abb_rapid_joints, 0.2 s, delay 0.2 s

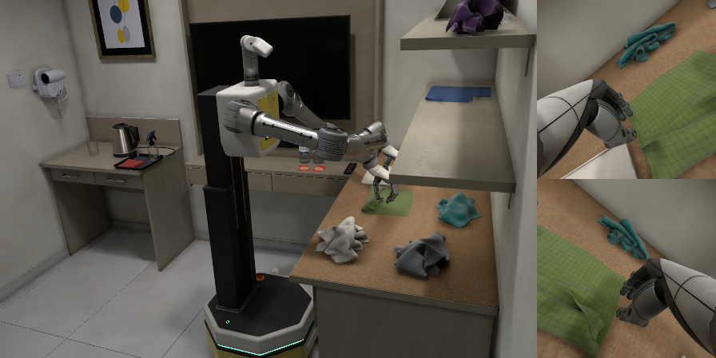R joints 77 27 -83 90 -133 73 -93, 598 35 74, -9 0 -100, 100 0 -9, 25, tips 15 30 134, 25 71 136, 7 71 135, -11 71 131. L joints 22 44 -33 116 27 -82 48, 600 280 70, -9 0 -100, -100 0 9, 25, tips 15 -30 134, 25 -71 135, 6 -71 135, -12 -71 131. Torso joints 764. Base. Camera 884 -1787 887, -37 85 -36, 92 38 -7
T_ROB_R: MoveAbsJ [76.8,27.4,-83.1,90.3,-132.6,73.5,-92.8], vmax, fine, tool0;
T_ROB_R: g_MoveTo 24.7;
T_ROB_R: Set_thumb [15.2,30.1,134.2];
T_ROB_R: Set_index [24.9,71.0,135.6];
T_ROB_R: Set_middle [6.8,71.2,135.2];
T_ROB_R: Set_ring [-11.2,71.4,131.3];
T_ROB_L: MoveAbsJ [22.1,44.2,-32.8,116.2,27.0,-82.1,47.8], vmax, fine, tool0;
T_ROB_L: g_MoveTo 24.5;
T_ROB_L: Set_thumb [15.2,-30.1,134.0];
T_ROB_L: Set_index [24.7,-71.0,135.4];
T_ROB_L: Set_middle [6.3,-70.8,135.1];
T_ROB_L: Set_ring [-11.6,-71.1,131.4];
Set_torso [764.0];
Set_base [0.0,0.0,0.0];

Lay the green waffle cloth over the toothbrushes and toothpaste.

T_ROB_R: MoveAbsJ [76.7,29.6,-83.7,93.1,-133.4,72.1,-93.6], vmax, fine, tool0;
T_ROB_R: g_MoveTo 25.2;
T_ROB_R: Set_thumb [14.9,30.1,134.6];
T_ROB_R: Set_index [25.1,70.7,135.8];
T_ROB_R: Set_middle [6.7,70.6,135.3];
T_ROB_R: Set_ring [-11.3,70.6,131.2];
T_ROB_L: MoveAbsJ [21.1,43.7,-33.2,117.7,24.8,-81.8,48.7], vmax, fine, tool0;
T_ROB_L: g_MoveTo 33.9;
T_ROB_L: Set_thumb [14.2,-24.6,134.0];
T_ROB_L: Set_index [24.7,-76.6,135.4];
T_ROB_L: Set_middle [6.3,-76.9,135.2];
T_ROB_L: Set_ring [-11.6,-77.7,131.4];
